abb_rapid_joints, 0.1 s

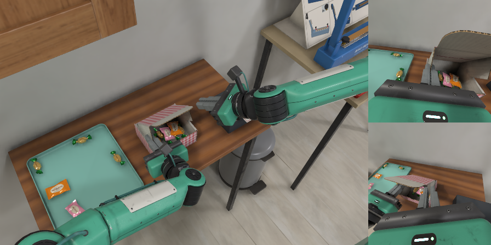R joints 123 42 -110 119 -122 51 69, 634 -96 975, 78 33 -53, 42 -90 7, 6. L joints 113 24 -121 117 -162 79 114, 669 61 888, 97 -3 -22, -4 -100 -4, 1. Torso joints 412. Base. Camera 206 261 1651, 48 -33 -81, -57 -83 0
T_ROB_R: MoveAbsJ [123.3,42.2,-110.0,119.4,-122.3,50.7,68.6], vmax, fine, tool0;
T_ROB_R: g_MoveTo 6.3;
T_ROB_L: MoveAbsJ [112.5,23.6,-120.9,117.5,-161.6,78.8,114.1], vmax, fine, tool0;
T_ROB_L: g_MoveTo 1.1;
Set_torso [411.5];
Set_base [0.0,0.0,0.0];

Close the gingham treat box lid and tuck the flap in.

T_ROB_R: MoveAbsJ [125.4,40.3,-110.0,111.4,-102.6,45.8,49.0], vmax, fine, tool0;
T_ROB_R: g_MoveTo 8.2;
T_ROB_L: MoveAbsJ [112.6,23.5,-120.9,117.4,-160.7,78.5,113.5], vmax, fine, tool0;
T_ROB_L: g_MoveTo 0.0;
Set_base [0.0,-0.2,0.0];
